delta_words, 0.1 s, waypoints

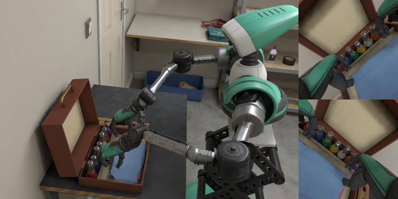R -65 863 1080, 1 100 0, -100 1 6, 30, tips 15 24 125, 24 69 125, 6 69 125, -10 40 66, -22 40 59. L -89 865 890, 0 100 1, 97 0 -25, 30, tips 15 -24 124, 23 -70 125, 7 -69 125, -10 -40 66, -21 -39 59. Base. Camera 931, 3 53 85, 100 -6 0

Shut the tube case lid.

R right 18 up 58 away 31 tipaway 0 open 1t500500500i500500500m500500500r500500500l501500499 L left 2 up 76 away 6 tipaway 0 close 1t499500500i501500500m500500500r500500500l501500500 B500500500
